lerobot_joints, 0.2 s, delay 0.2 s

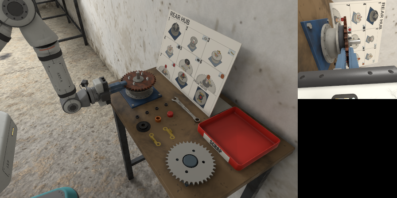R joints -14 46 132 7 -87 -90, 636 120 78, 99 13 -2, 2 0 100, 6. Torso joints 483. Base. Camera 498 -594 605, 25 72 -65, 93 -36 -4
{"j1.pos": -14.4, "j2.pos": 46.3, "j3.pos": 131.7, "j4.pos": 6.8, "j5.pos": -86.9, "j6.pos": -90.1, "grip.pos": 5, "t1.pos": 482.5, "forward.pos": 0.0, "left.pos": 0.0, "turn_left.pos": 0.0}

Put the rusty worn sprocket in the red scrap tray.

{"j1.pos": -14.4, "j2.pos": 42.7, "j3.pos": 132.8, "j4.pos": 6.8, "j5.pos": -85.4, "j6.pos": -90.4, "grip.pos": 0, "t1.pos": 482.8, "forward.pos": -0.1, "left.pos": 0.0, "turn_left.pos": 0.0}
